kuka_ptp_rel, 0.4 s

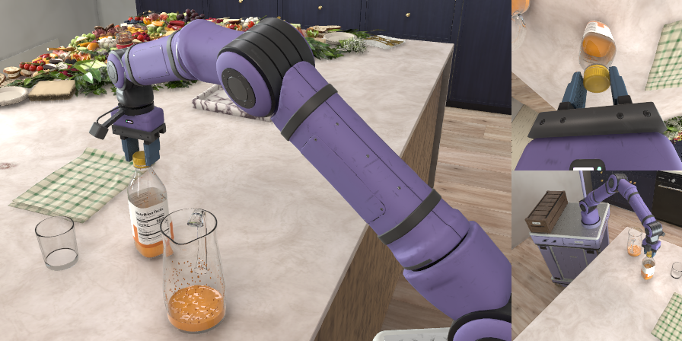R joints 31 46 -24 67 19 70 62, 771 -600 236, 1 -1 -100, 89 -46 1, 39. Camera 569 497 792, -3 -88 -48, -100 4 -2

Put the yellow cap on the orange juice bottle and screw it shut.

PTP_REL {A1 -1.73, A2 1.15, A3 -3.19, A4 0.65, A5 2.81, A6 -0.70, A7 13.90}
GRIP(29.3)
